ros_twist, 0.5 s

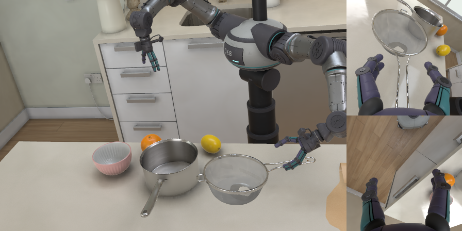R 386 -146 218, 0 0 -100, 0 100 0, 83, tips 0 -50 96, 8 49 97, -8 49 97. L 322 469 106, 74 -47 -47, -39 -88 27, 66, tips 0 39 96, 8 -38 97, -8 -38 97. Camera 990 1201 851, -38 -78 -50, -84 51 -15

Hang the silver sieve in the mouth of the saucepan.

right_twist: {linear: {x: 0.000, y: 0.000, z: 0.000}, angular: {x: 0.00, y: 0.00, z: 0.00}}
right_gripper: {position: 0.083}
right_thumb: {thumb_x: 0.000, thumb_y: 0.000, thumb_z: 0.000}
right_index: {index_x: 0.000, index_y: 0.000, index_z: 0.000}
right_middle: {middle_x: 0.000, middle_y: 0.000, middle_z: 0.000}
left_twist: {linear: {x: -0.006, y: -0.017, z: -0.043}, angular: {x: 0.00, y: -0.02, z: 0.03}}
left_gripper: {position: 0.055}
left_thumb: {thumb_x: 0.000, thumb_y: -0.011, thumb_z: 0.000}
left_index: {index_x: 0.000, index_y: 0.007, index_z: 0.000}
left_middle: {middle_x: 0.000, middle_y: 0.009, middle_z: 0.000}
